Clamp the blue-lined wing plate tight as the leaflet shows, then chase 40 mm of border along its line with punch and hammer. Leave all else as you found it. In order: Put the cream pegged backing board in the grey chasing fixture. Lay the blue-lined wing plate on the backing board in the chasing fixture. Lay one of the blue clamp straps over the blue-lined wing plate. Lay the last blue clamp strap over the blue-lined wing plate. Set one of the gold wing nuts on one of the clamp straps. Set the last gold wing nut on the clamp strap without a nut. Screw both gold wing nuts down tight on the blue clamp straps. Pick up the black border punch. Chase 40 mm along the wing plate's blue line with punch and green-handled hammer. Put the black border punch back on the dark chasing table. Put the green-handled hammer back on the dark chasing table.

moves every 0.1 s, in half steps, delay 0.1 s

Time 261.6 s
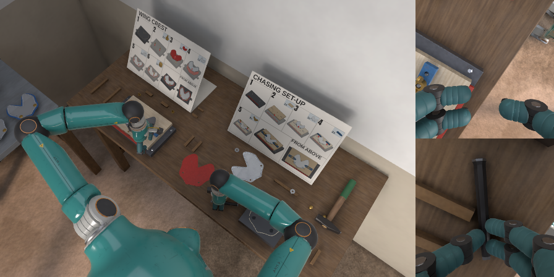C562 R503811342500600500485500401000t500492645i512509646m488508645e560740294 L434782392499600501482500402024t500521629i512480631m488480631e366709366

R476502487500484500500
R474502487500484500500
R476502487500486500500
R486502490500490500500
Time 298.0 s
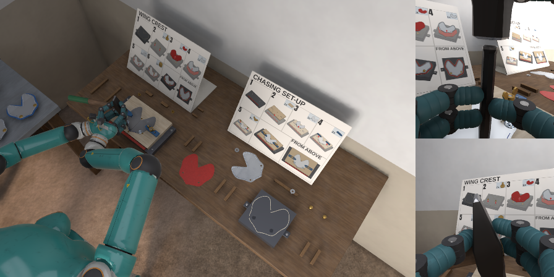C562 R406757424530497595595509470018t500483646i512515646m488521648e449726342 L409792426597498522522500402004t500512629i512491630m488491630e300767367

R502648507483500506500
R500550500496500500500
R499340491513498494500
R498326493519500495500
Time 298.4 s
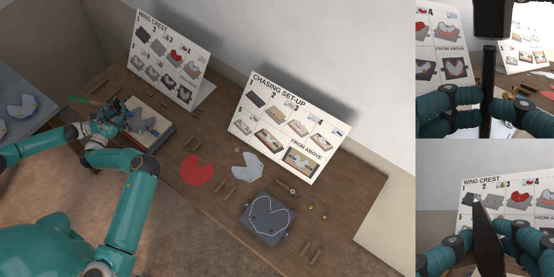C562 R406757424530497595595509470018t500483646i512515646m488521648e449726342 L409792426597498522522500402004t500512629i512491631m488491630e300767367

R498424495
R498498499500500500500
hold
hold
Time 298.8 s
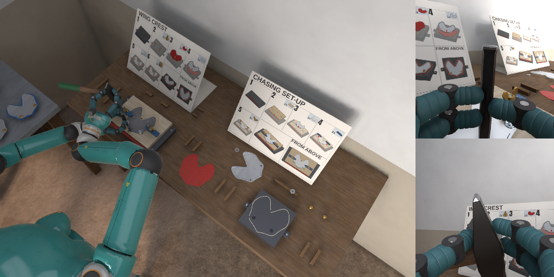C562 R406740423530491595595509471018t500483646i512515646m488521648e451714340 L409792426597498522522500403004t500512630i512491630m488491630e299767367

R500500500504500506500
R502524501502500512500
R503644508488500515500
R504724512477500510500 Lt500485490i500515489
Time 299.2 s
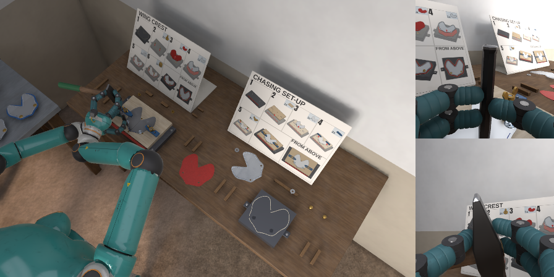C562 R406745424530492595595515471018t500483646i512515646m488521648e451716341 L409792426597499522522500403004t500512630i512491630m488491630e299767367

R499548502496500500500e490522504
R497368490510500497500
R502470501503500499500
R504650506483500504500
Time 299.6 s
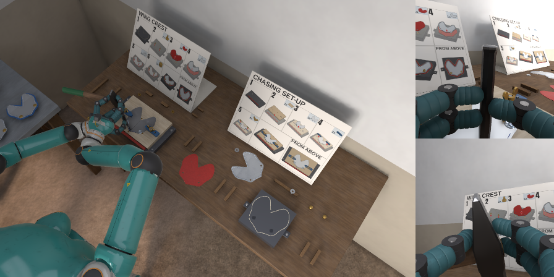C562 R406747424531492595594516471018t500483646i512515646m488521648e450721341 L409792426597499522522500403004t500512629i512491630m488491630e299767367

R502548501494500500500
R497366492510500497500
R500470500504500500500
R504646506485500505500
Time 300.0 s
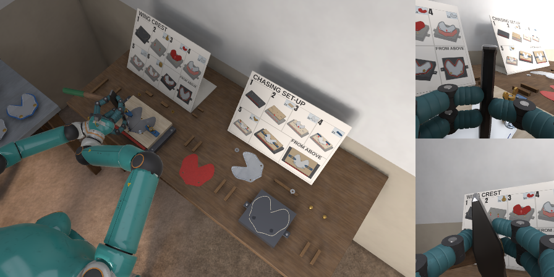C562 R406748424531493595594516471019t500483646i512515646m488521648e450721341 L409792426597499522522500403004t500512629i512491630m488491630e299767367

R502546501496500500500
R498366493508500497500
R499470502503500499500
R502648505485500505500
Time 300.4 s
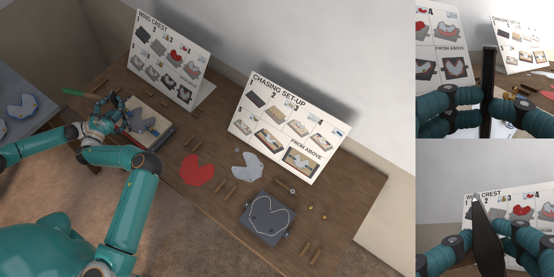C562 R406747424531493595594515470019t500482646i512515646m488521648e450721341 L409792426597499522522500403004t500512629i512491630m488491630e299767367

R500548500495500502500e494520504
R499342491510500496500 L500510500
R499328491517500494500 L500502500
R500428489 L499494497499502502500
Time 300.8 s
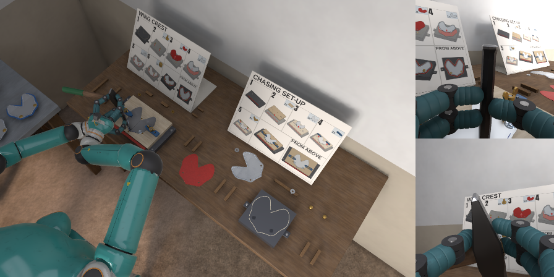C562 R406742424531491595594515471019t500482646i512515646m488521648e450719341 L409792426597499522522500403004t500512629i512491630m488491630e299767367

R502496494 L502492494500514500500
R503496497 L506494491501522498500
R502498494 L506506491500516500500
R503502493 L503518493500508500500
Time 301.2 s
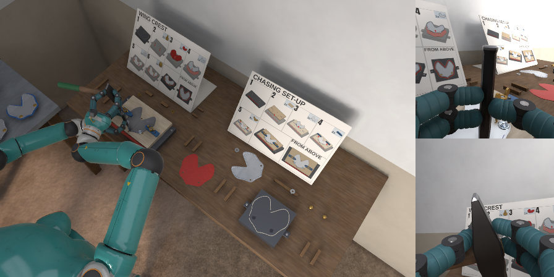C562 R406740422531491595595515471019t500482646i512515646m488521648e452714340 L410791425599499512512500401004t500512629i512491630m488491630e301764369

L499514497
hold
hold
hold
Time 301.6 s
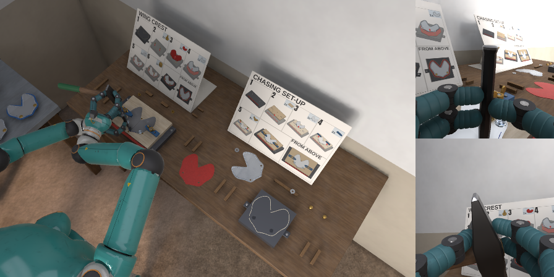C562 R407740421531491595595515471019t500482646i512515646m488521648e452714340 L410792424599498510510500401004t500512629i512491630m488491630e304764369

hold
hold
hold
R499502502
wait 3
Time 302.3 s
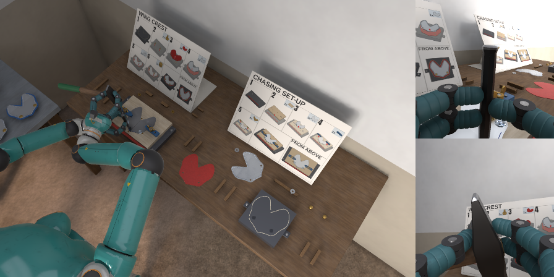C562 R407740421531491595594515471019t500482646i512515646m488521648e452714340 L410792424599498510510500401004t500512629i512491630m488491630e304764369

L498502499
L498494499
L498492499
L500496500
L501510498
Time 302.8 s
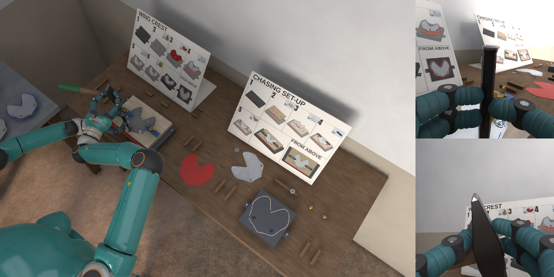C562 R407740422531491595595515471019t500482646i512515646m488521648e452714340 L410791424599499510510500401004t500512629i512491630m488491630e302763370

L499518497
L498514499
hold
hold
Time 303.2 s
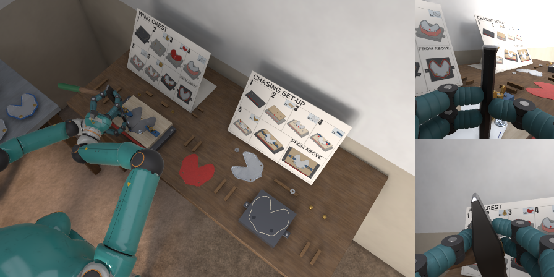C562 R407740421531491595594515471019t500482646i512515646m488521648e452714340 L410792424599498510510500401004t500512629i512491630m488491630e303764369

R502500501
R501522503497500501500
R503640508485500505500
R504722510478500506500
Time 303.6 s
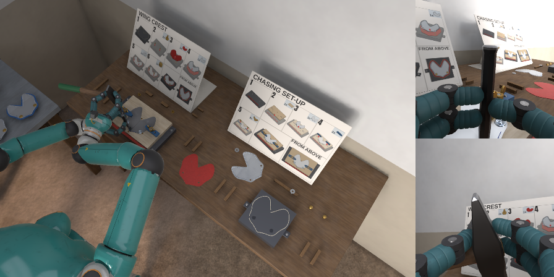C562 R407742421531491595594515471019t500482646i512515646m488521648e452715340 L410792424599498510510500401004t500512629i512491630m488491630e303764369

R501548503496500500500
R497368490508498497500
R500470500502500501500 L498512499
R502646507485500505500
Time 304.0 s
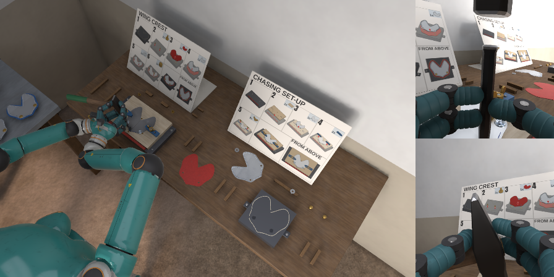C562 R407752422531495595594515470019t500482646i512515646m488521648e451721341 L410792424599498510510500401004t500512629i512491630m488491630e303764369

R502546501496500500500
R499366491508500497500
R502470501503500499500
R502646505485500505500
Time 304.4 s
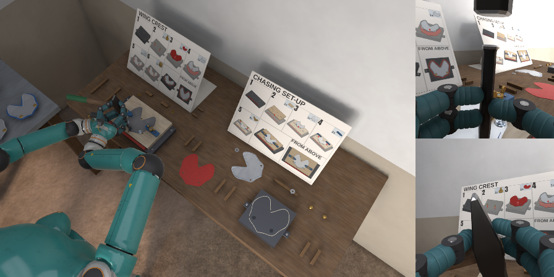C562 R407752422531495595594515470019t500482646i512515646m488521648e452721341 L410792424599498510510500400004t500512629i512491630m488491630e303764369

R500548500496500500500
R497368490509500495500e514410493
R502470501503500499500e501476498
R502646507484500507500e481580505 Lt500485489i500515490m500514490
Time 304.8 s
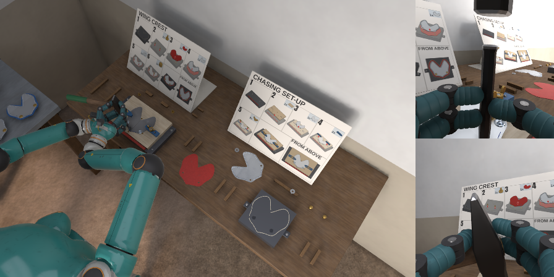C562 R407752422531495595594514470019t500482646i512515646m488521648e451721341 L410792424599498510510500400004t500512629i512491630m488491630e303764369

R502548501495500502500
R499368491510500496500
R502470501504500500500
R502648507483500504500
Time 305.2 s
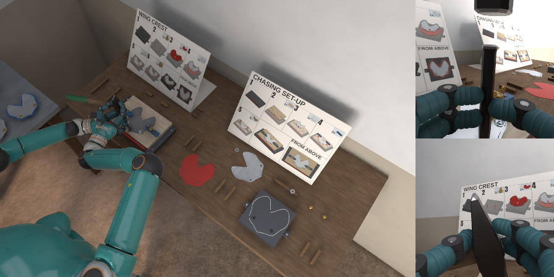C562 R407751422531494595594515470019t500482646i512515646m488521648e451720341 L410792424599498510510500401004t500512629i512491630m488491629e303764369

R502546501494500500500
R497346490512498496500
R498330493519500497500
R498426495
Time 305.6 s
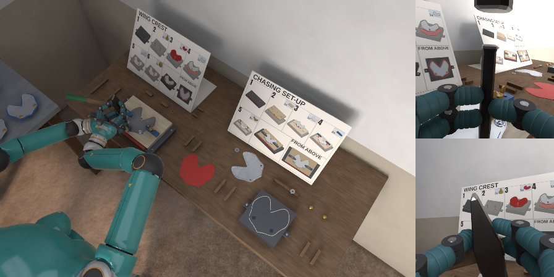C562 R407749422531494595594515471019t500482646i512515646m488521648e452719341 L410792424599498510510500400004t500512629i512491630m488491629e303764369

hold
hold
hold
hold
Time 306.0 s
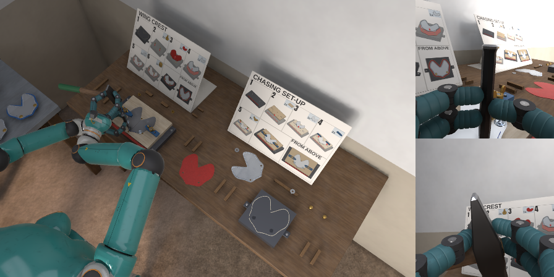C562 R407740421531491595594515471019t500482646i512515646m488521648e452714340 L410792424599498510510500401004t500512629i512491630m488491630e303764369

R503640510486500503500
R506738513476500508500
R502566501493500502500
R496368490508498497500
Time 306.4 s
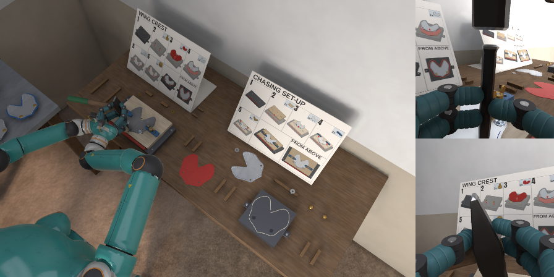C562 R407764423531497595594515469019t500482646i512515646m488521648e449729342 L410792424599498510510500401004t500512629i512491630m488491630e304764369

R500472500502500501500
R502650507485500505500
R501550503496500500500e492522503
R497368490510500496500
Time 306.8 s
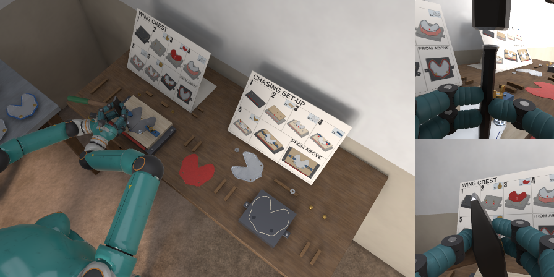C562 R407764423531497595594515469019t500482646i512515646m488521648e450729342 L410792424599498510510500401004t500512629i512491630m488491630e304764369

R500472500503500499500
R502650507483500506500
R502548501495500502500
R499368491510498496500
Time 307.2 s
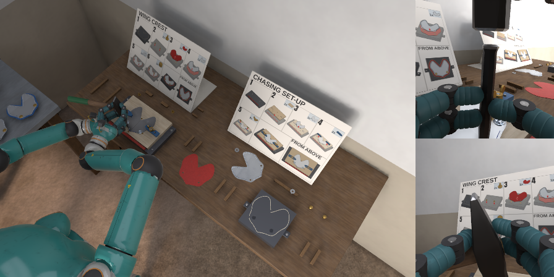C562 R407764423531497595594515469019t500482646i512515646m488521648e449728342 L410792424599498510510500401004t500512629i512491630m488491630e304764369

R502472501503500499500
R502648507483500506500
R501548503495500502500
R499344491512500496500
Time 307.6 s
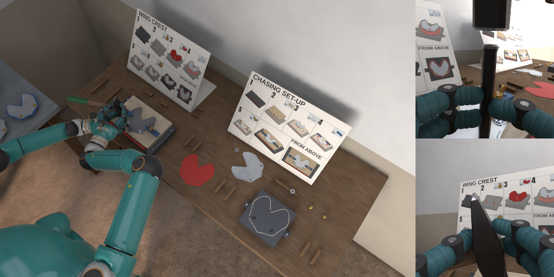C562 R407764423531498595594515470019t500482646i512515646m488521648e449729342 L410792424599498510510500401004t500512629i512491630m488491630e304764369

R499332491518502498500 L498502499
R500428489509502506500 L496492499501498503500
R503498493 L502492494500492500500
R503496497 L506494490501488498500
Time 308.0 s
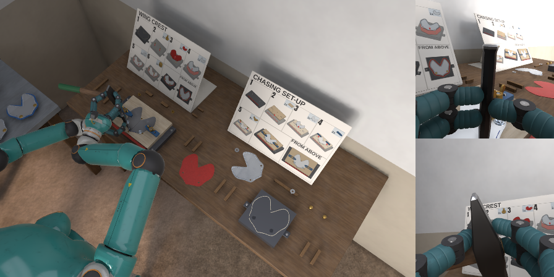C562 R407741421532492595594518470019t500482646i512515646m488521648e453715340 L409792424599500511511500401004t500512629i512491630m488491630e302763369

R502498494502500501500 L504508489500492500500
R500500494 L500516496
L500512500
hold
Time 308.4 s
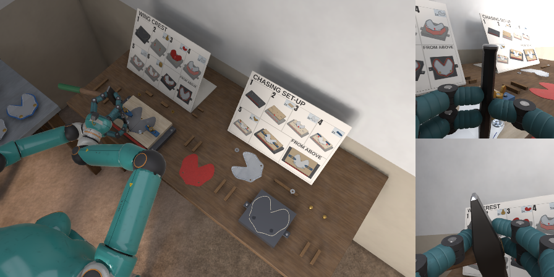C562 R408740420532491594594518470019t500482646i512515646m488521648e453715340 L410792422599499516516500401004t500512629i512491630m488491630e300766367

R502504501
hold
hold
hold
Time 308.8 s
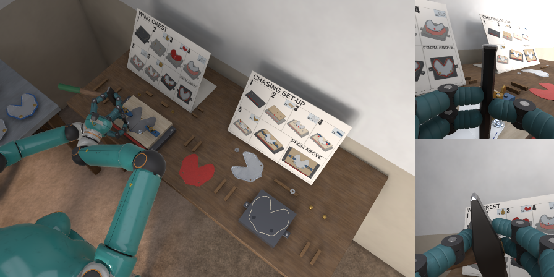C562 R408740419532491594594518470019t500482646i512515646m488521648e453715340 L410792422599499516516500401004t500512629i512491630m488491630e300766367

L498502499
L498494499
L500492500
hold
L501508498
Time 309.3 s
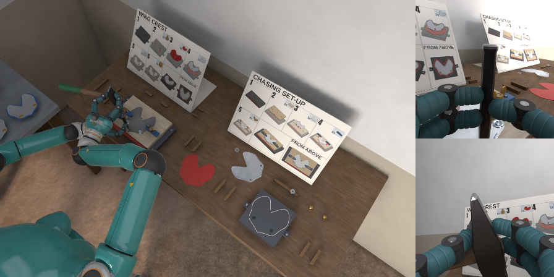C562 R408741420532491594594518470019t500482646i512515646m488521648e453715340 L410792422599500517517500401004t500512629i512491630m488491630e299765368

L501520498
L500516500
hold
hold
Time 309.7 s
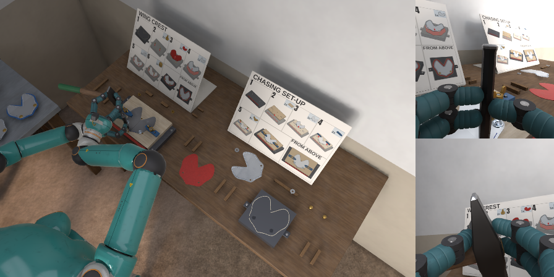C562 R408740419532491594594519470019t500482646i512515646m488521648e453715340 L410792422599499516516500401004t500512629i512491630m488491629e300766367

hold
R503640510485500505500
R504736512476500508500
R502562501493500502500e491528505 L500514500
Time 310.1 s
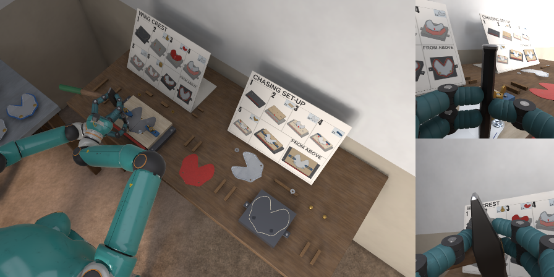C562 R408751420532495595593519469019t500482646i512515646m488521648e452721341 L410792422599499516516500401004t500512629i512491630m488491630e300765367

R498370488508498497500
R500472500503500499500
R502648507485500505500
R501546503496500500500
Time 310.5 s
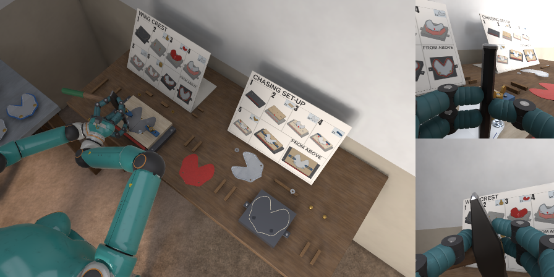C562 R408753420532496595593519469019t500482646i512515646m488521648e452722341 L410792422599499516516500401004t500512629i512491630m488491630e300765367

R499370491508500497500 L500512500
R500472500503500499500
R502646507485500505500
R501546503496500500500
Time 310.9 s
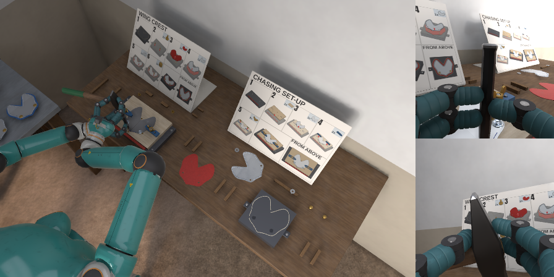C562 R408753420532495595593519469019t500482646i512515646m488521648e452722341 L410792422599499516516500401004t500512629i512491630m488491630e300765367

R499370491508498497500
R500472500503500499500
R502646507485500505500
R500546500496500500500
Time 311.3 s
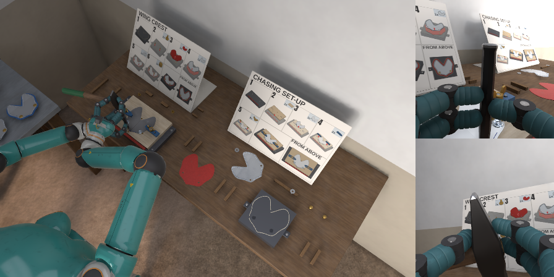C562 R408753421532495595593519469019t500482646i512515646m488521648e452722341 L410792422599499516516500401004t500512629i512491630m488491630e300765367

R499368491508500497500
R500472500502500501500
R502650507485500505500e479578505
R500548500496500500500
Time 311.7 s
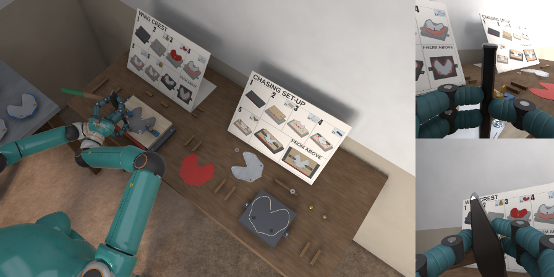C562 R408753421532496595593519469019t500482646i512515646m488521648e452722341 L410792422599499516516500401004t500512629i512491630m488491630e300765367

R497344490510500496500
R498330493517500496500
R500428496
hold
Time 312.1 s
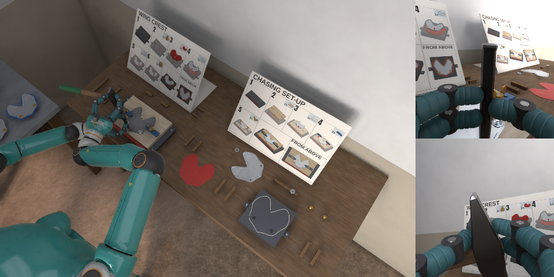C562 R408741420532491594594519470019t500482646i512515646m488521648e453715340 L411793422599499516516500401004t500512629i512491630m488491630e300765368

R501496503
hold
R499498502501502503500 Lt500484489m500514491
R500522504497504503500
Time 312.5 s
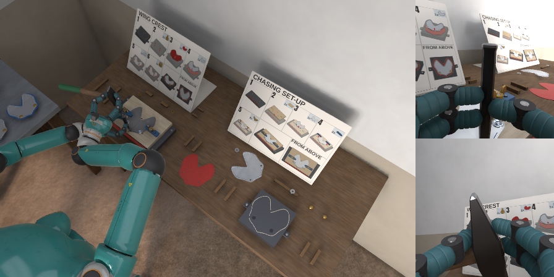C562 R408740419532491594594519470019t500482646i512515646m488521648e453714340 L411793422599499516516500401004t500512629i512491630m488491629e300766368

R504642512484504507500
R506724513477502508500
R501552503495500502500
R496368490508498497500
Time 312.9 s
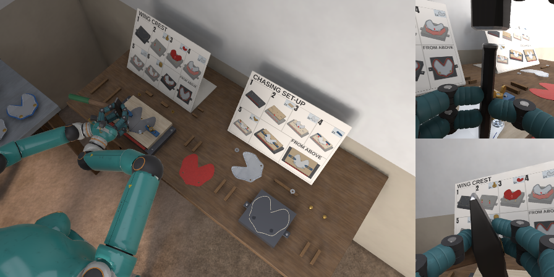C562 R408764422535498594592520466019t500482646i512514646m488521648e449729342 L411793422599499516516500401004t500512629i512491630m488491630e300766367

R500472500502500501500
R504650506483500506500
R502548501496500500500
R497368490510500496500
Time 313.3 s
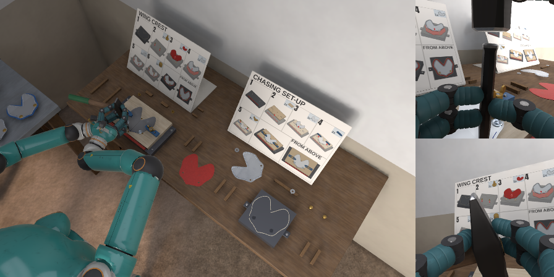C562 R408764422535499594592521466019t500481646i512514646m488521648e450729342 L410793422599499516516500401004t500512629i512491630m488491630e301766367

R500472500503500499500
R503648508483500506500
R502546501495500502500
R497368490510500496500
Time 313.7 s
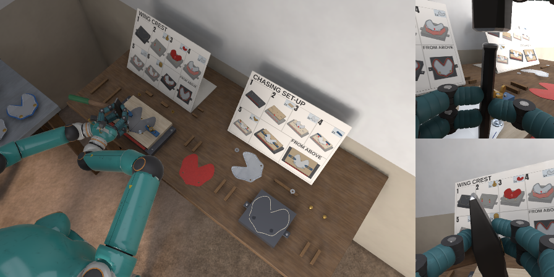C562 R408764422535499594592520466019t500481646i512514646m488521648e450730342 L410793422599499517517500401004t500512629i512491630m488491630e300766367

R500472500503500499500e500478500
R503650508483500506500e481578505
R502546501496500500500e497524503
R499348491512498496500e522404489 L500510500
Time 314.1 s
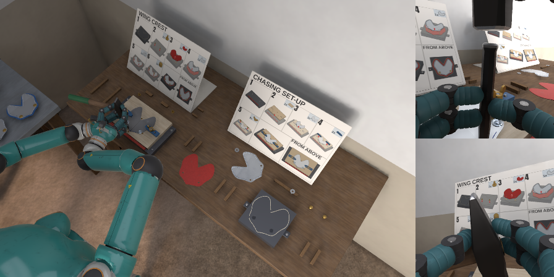C562 R408764422535499594592520466019t500481646i512514646m488521648e449729342 L410793422599499517517500401004t500512629i512491630m488491630e300766367

R501340492517492496500e533404483 L498502499
R503442493505484498500 L499494497500496500500
R508520497497480501500 L503492499501478498500
R507518498499480502500 L505492498501458498500
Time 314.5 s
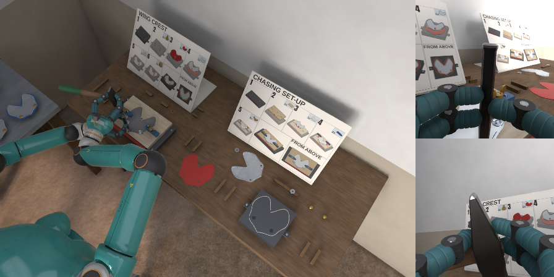C562 R408743420528493596594520473019t500482646i512514646m488521648e455715339 L410792422598499517517500402004t500512629i512491630m488491630e299766367

R505520498497480501500 L503498493500450500500
R505522498497480501500 L503500493500450500500
R507522498497480501500 L501502496500450500500
R507524498497480501500 L501504498500448500500
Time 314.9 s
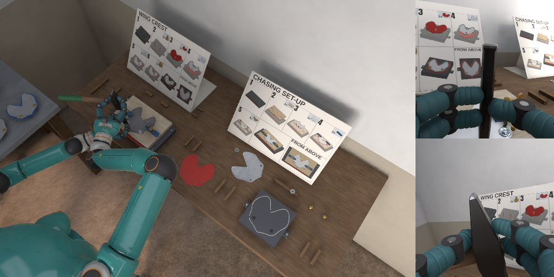C562 R409747420513495599597520488019t500482646i512514646m488521648e463715336 L412791422587499549549500413004t500512629i512491630m488491630e299787352

R507524498498480499500 L499504497500446500500e635590355
R505524498498480499500 L499508497500448500500
R505524498496480500500 L501514498500468500500
R504518500497482501500 L503518497500488500500
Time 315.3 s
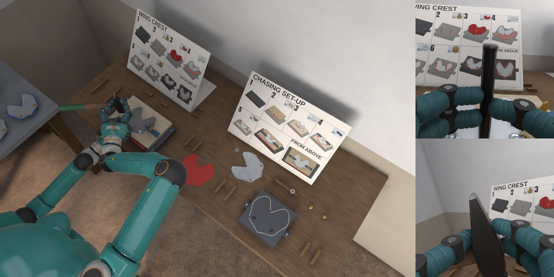C562 R410752420498496600598519503019t500482646i512514646m488521648e469716333 L411792422563499578578500437004t500512629i512491630m488491630e325806322

R502514501497490501500 L501516498
hold
hold
R502500501500500500500
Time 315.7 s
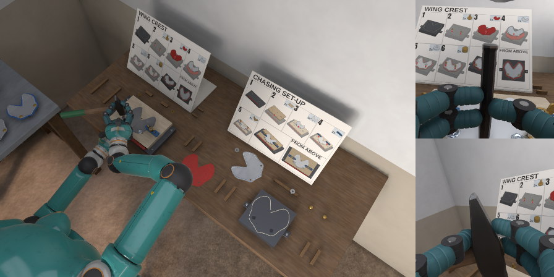C562 R410755419489498599597520511019t500482646i512514646m488521648e473717330 L411792422558498581581500441004t500512629i512491630m488491630e330806318

hold
hold
L500506500
R499498502 L502498501
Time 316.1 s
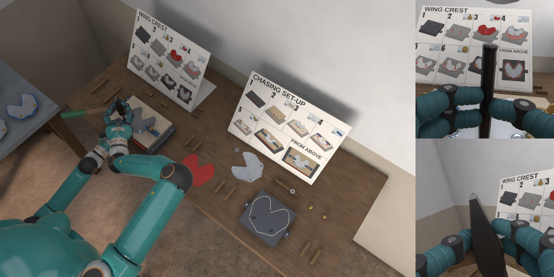C562 R410755419489498599597520511019t500482646i512514646m488521648e473717330 L411792422558498581581500442004t500512629i512491630m488491630e330806318

L505496498
L507498494
L507506494
L504514495
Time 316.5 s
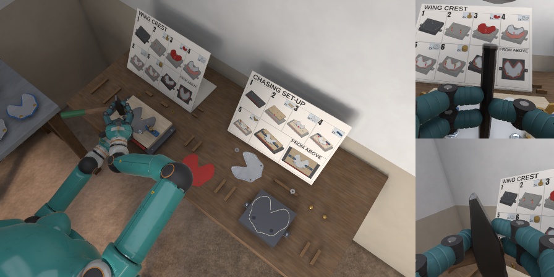C562 R410755420489498599597520511019t500482646i512514646m488521648e473717331 L412792422558499581581500442004t500512629i512491630m488491630e330806318

L501514498
hold
hold
hold
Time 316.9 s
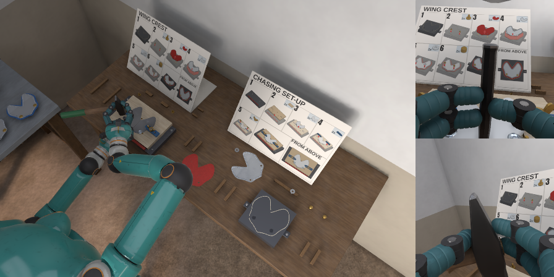C562 R410755420489498599597520511019t500482646i512514646m488521648e473717330 L412792421558498581581500442004t500512629i512491630m488491630e331806317

R500444500506500502500
R498396499509500504500
R498418499507500503500
R499500502500500500500
